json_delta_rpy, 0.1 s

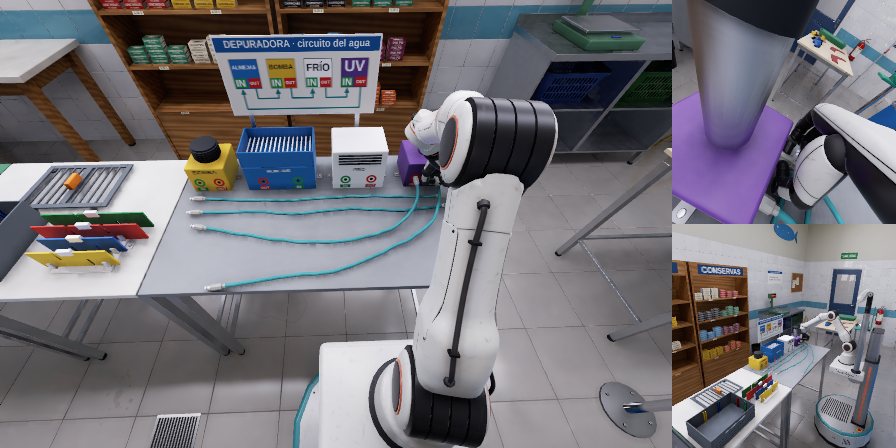R 691 -220 32, 14 5 -99, 4 -100 -4, 3, tips 24 49 154, 26 82 157, 9 64 89, -15 61 80, -31 59 73. Base. Head -2 52. Camera 17 153 688, 61 -2 -79, -3 -100 0

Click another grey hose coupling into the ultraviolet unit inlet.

{"arm": {"position": {"x": 0.8, "y": -0.1, "z": -0.2}, "rotation": {"roll": -0.1, "pitch": -3.2, "yaw": -0.1}, "grip": 0.00}}
